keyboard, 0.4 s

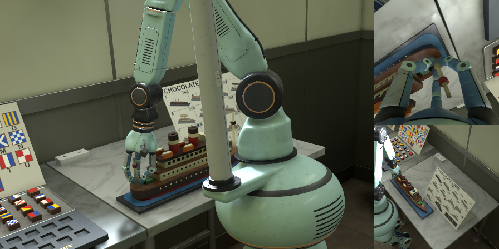R -178 528 1183, -19 98 -4, -93 -16 34, 8, tips 0 -11 146, 10 6 146, -12 7 146. Base. Camera 1430, -2 30 95, 100 6 0

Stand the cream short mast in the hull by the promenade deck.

> z18 thumb 1 -22 5 index 23 12 7 middle -23 14 9
